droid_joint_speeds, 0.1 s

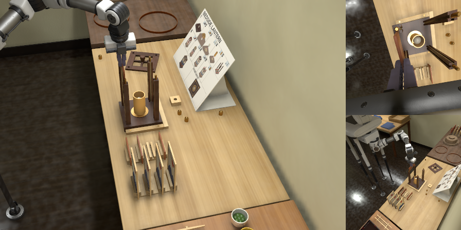R joints -51 107 86 94 76 95 46, 769 33 307, 2 8 -100, 100 0 2, 4. Torso joints 655. Base. Camera 638 -1245 1275, 18 69 -70, 97 -24 2

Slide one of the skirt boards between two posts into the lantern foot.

[0.00, -0.03, 0.03, 0.02, 0.03, -0.03, -0.01, 1.00, 0.000, 0.000, 0.000, 0.00]
